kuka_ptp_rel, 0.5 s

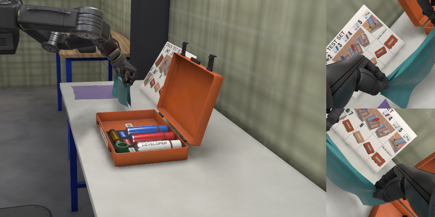R joints 91 28 -115 100 44 -56 87, 565 -64 147, 2 0 -100, 99 12 2, 0, tips 12 28 106, 21 39 105, 6 39 106, -8 36 47, -18 35 43. L joints 44 33 -51 101 30 -75 40, 570 119 147, 2 -1 -100, -98 18 -2, 0, tips 14 -30 104, 19 -38 104, 5 -38 105, -9 -36 47, -18 -35 42. Torso joints 811. Base. Camera 171 -1683 607, 31 89 -32, 95 -31 5

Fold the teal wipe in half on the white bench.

R: PTP_REL {A1 0.13, A2 0.04, A3 0.04, A4 -0.15, A5 0.28, A6 0.10, A7 -0.30}
L: PTP_REL {A1 1.41, A2 0.57, A3 -1.68, A4 -0.34, A5 0.83, A6 0.63, A7 0.97}
L: GRIP(0.3)
